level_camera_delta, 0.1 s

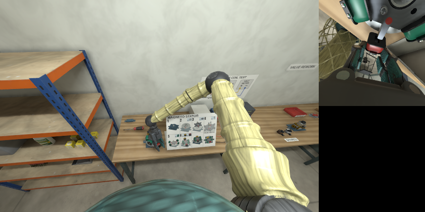R 3 798 417, 28 88 -39, 82 0 58, 39. Base. Camera 876, 0 66 75, 100 0 0

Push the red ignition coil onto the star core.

R497499504500500500491
